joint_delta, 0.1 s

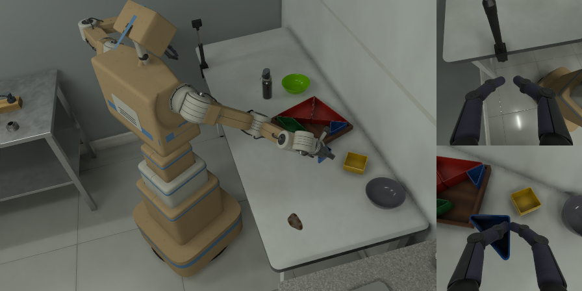R joints 52 14 83 101 -19 -114 27, 365 -639 125, 65 -6 -76, -9 -100 0, 0, tips 0 -7 145, 0 6 145. L joints 72 89 -76 116 -48 5 169, 405 395 119, 48 -38 -79, -62 -79 0, 14, tips 0 15 147, 0 -15 147. Torso joints 423. Base. Camera -535 -1168 1290, 40 56 -73, 73 -67 -11

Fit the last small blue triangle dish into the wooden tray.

R518455485499485486483500t500525485i500466477 L500501500500500501500500t500501500i500499500 B500500500
